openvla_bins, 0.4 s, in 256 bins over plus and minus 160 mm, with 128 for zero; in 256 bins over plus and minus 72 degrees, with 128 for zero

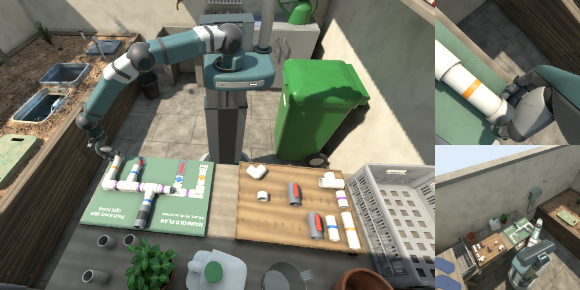R -498 59 985, 62 53 58, -78 32 54, 35, tips 15 22 124, 24 72 125, 7 72 125. Base. Camera 1732, -2 -61 -79

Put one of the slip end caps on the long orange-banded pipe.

127 132 125 128 128 128 55 128 128 128 128 128 128 128 128 128 128 128 128
